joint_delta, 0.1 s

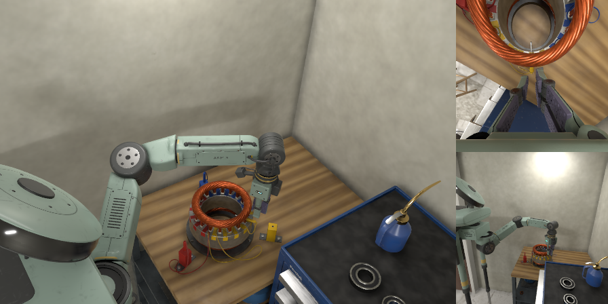R joints -57 113 86 91 -112 -96 24, 743 86 957, -2 4 -100, 86 51 0, 14. Torso joints 606. Base. Camera 107 -551 1989, 46 58 -67, 81 -59 5

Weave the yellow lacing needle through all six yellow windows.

R437495463523486507522503 B500500500
